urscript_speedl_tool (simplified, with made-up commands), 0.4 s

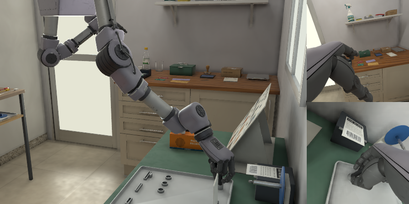R 219 503 922, 0 100 0, 77 0 -63, 18, tips 15 30 124, 22 64 125, 5 62 125, -11 40 66, -27 38 60. L -183 98 1850, 58 77 26, -14 41 -90, 96, tips 15 13 123, 26 -106 124, 5 -107 125, -16 -106 122, -40 -102 103. Base. Camera 550, 0 26 97, 100 1 0

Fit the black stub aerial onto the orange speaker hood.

right: speedl(in_tool([0.000, 0.000, 0.015, 0.00, 0.00, 0.00]), a=5)
right: rq_move(241)
right: set_thumb([0.000, 0.011, 0.000])
right: set_index([-0.001, -0.011, 0.000])
right: set_middle([0.000, -0.014, 0.000])
right: set_ring([0.000, 0.000, 0.000])
right: set_little([0.000, 0.000, 0.000])
left: speedl(in_tool([0.000, 0.000, 0.000, 0.00, 0.00, 0.00]), a=5)
left: rq_move(0)
left: set_thumb([0.000, 0.000, 0.000])
left: set_index([0.000, 0.000, 0.000])
left: set_middle([0.000, 0.000, 0.000])
left: set_ring([0.000, 0.000, 0.000])
left: set_little([0.000, 0.000, 0.000])
set_base([0.000, 0.000, 0.000])
